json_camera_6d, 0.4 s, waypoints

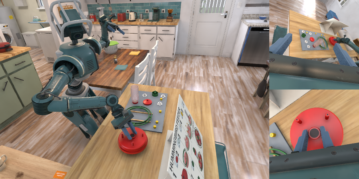R -13 235 833, 50 86 12, -62 45 -64, 32. L -129 -463 1285, 67 64 -36, -57 13 -81, 110. Base. Camera 718, -4 -85 -53
{"right": {"position": [-0.013, 0.235, 0.833], "rotation": [0.604, -0.252, -0.756, -0.619, 0.449, -0.644], "gripper": 0.032}, "left": {"position": [-0.129, -0.463, 1.285], "rotation": [0.477, -0.754, -0.452, -0.566, 0.131, -0.814], "gripper": 0.110}, "base": [0.000, 0.000, 0.000]}

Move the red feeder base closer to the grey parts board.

{"right": {"position": [-0.016, 0.261, 0.840], "rotation": [0.593, -0.246, -0.767, -0.634, 0.444, -0.633], "gripper": 0.026}, "left": {"position": [-0.129, -0.463, 1.285], "rotation": [0.477, -0.754, -0.452, -0.566, 0.131, -0.814], "gripper": 0.110}, "base": [0.000, 0.000, 0.000]}
